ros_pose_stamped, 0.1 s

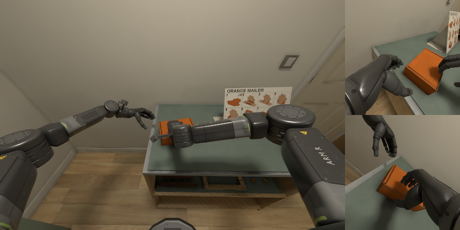R 500 6 913, 22 4 -97, 96 18 23, 52, tips 14 14 124, 21 81 125, 5 81 125, -13 81 121, -28 83 110. L 601 141 914, -26 -65 -72, -93 37 0, 80, tips 15 1 124, 21 -94 125, 4 -94 125, -12 -95 122, -27 -95 107. Base. Head 0 38. Camera 97 2 1396, 76 0 -65, 0 -100 0
right_pose: {position: {x: 0.5000, y: 0.0061, z: 0.9131}, orientation: {x: 0.635, y: 0.764, z: 0.087, w: 0.073}}
right_gripper: {position: 0.0522}
right_thumb: {thumb_x: 0.0145, thumb_y: 0.0136, thumb_z: 0.1243}
right_index: {index_x: 0.0208, index_y: 0.0806, index_z: 0.1248}
right_middle: {middle_x: 0.0046, middle_y: 0.0811, middle_z: 0.1249}
right_ring: {ring_x: -0.0126, ring_y: 0.0810, ring_z: 0.1214}
right_little: {little_x: -0.0280, little_y: 0.0830, little_z: 0.1096}
left_pose: {position: {x: 0.6011, y: 0.1410, z: 0.9137}, orientation: {x: 0.522, y: -0.766, z: 0.210, w: 0.310}}
left_gripper: {position: 0.0798}
left_thumb: {thumb_x: 0.0149, thumb_y: 0.0007, thumb_z: 0.1244}
left_index: {index_x: 0.0210, index_y: -0.0941, index_z: 0.1250}
left_middle: {middle_x: 0.0040, middle_y: -0.0942, middle_z: 0.1252}
left_ring: {ring_x: -0.0122, ring_y: -0.0950, ring_z: 0.1215}
left_little: {little_x: -0.0274, little_y: -0.0954, little_z: 0.1068}
base: {forward: 0.0000, left: 0.0000, turn_left: 0.000}
head: {pan: -0.001, tilt: 0.664}

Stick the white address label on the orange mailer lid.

right_pose: {position: {x: 0.5019, y: 0.0052, z: 0.9130}, orientation: {x: 0.635, y: 0.764, z: 0.088, w: 0.072}}
right_gripper: {position: 0.0534}
right_thumb: {thumb_x: 0.0146, thumb_y: 0.0131, thumb_z: 0.1243}
right_index: {index_x: 0.0208, index_y: 0.0809, index_z: 0.1244}
right_middle: {middle_x: 0.0046, middle_y: 0.0811, middle_z: 0.1250}
right_ring: {ring_x: -0.0126, ring_y: 0.0814, ring_z: 0.1214}
right_little: {little_x: -0.0280, little_y: 0.0834, little_z: 0.1096}
left_pose: {position: {x: 0.6024, y: 0.1400, z: 0.9134}, orientation: {x: 0.522, y: -0.766, z: 0.209, w: 0.311}}
left_gripper: {position: 0.0793}
left_thumb: {thumb_x: 0.0149, thumb_y: 0.0006, thumb_z: 0.1244}
left_index: {index_x: 0.0210, index_y: -0.0940, index_z: 0.1250}
left_middle: {middle_x: 0.0040, middle_y: -0.0944, middle_z: 0.1252}
left_ring: {ring_x: -0.0122, ring_y: -0.0952, ring_z: 0.1215}
left_little: {little_x: -0.0278, little_y: -0.0959, little_z: 0.1071}
head: {pan: -0.003, tilt: 0.663}
